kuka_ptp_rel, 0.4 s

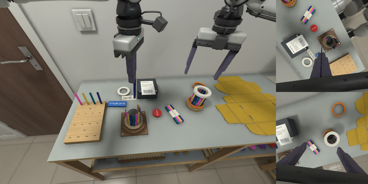R joints 113 51 -100 85 -76 99 -119, 501 -320 1046, 0 0 -100, -45 -89 0, 108. L joints 121 2 -109 70 125 -86 -53, 477 -21 1058, -1 0 -100, -91 41 1, 1. Torso joints 350. Base. Camera 150 -10 1321, 70 -7 -72, -11 -99 0

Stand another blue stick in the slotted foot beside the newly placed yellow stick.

R: PTP_REL {A1 -0.07, A2 0.18, A3 -0.02, A4 0.06, A5 -0.03, A6 -0.09, A7 -0.12}
L: PTP_REL {A1 -4.59, A2 1.12, A3 -3.93, A4 9.52, A5 -4.68, A6 9.86, A7 5.54}
L: GRIP(0.0)
